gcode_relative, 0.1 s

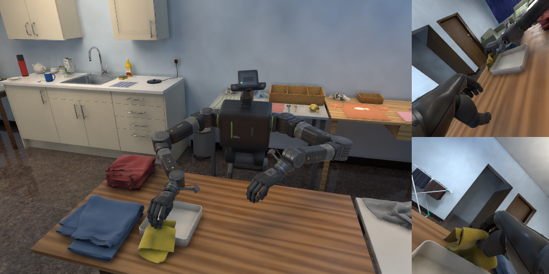R 786 -229 100, 69 -4 -72, 72 -4 69, 8, tips 9 39 123, 21 60 126, 4 63 127, -13 57 122, -28 55 109. L 598 114 152, 23 -25 -94, -63 70 -34, 51, tips 15 -14 125, 21 -79 126, 4 -80 126, -13 -80 122, -28 -82 110. Base. Camera 1516 150 843, -88 -23 -42, -25 97 -2

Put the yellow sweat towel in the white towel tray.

T1 G91 G1 X-7.3 Y0.1 Z-2.9 A0.1 B0.4 C0.0 S0.0
T2 G91 G1 X0.0 Y0.0 Z0.0 A0.0 B0.0 C0.0 S50.3
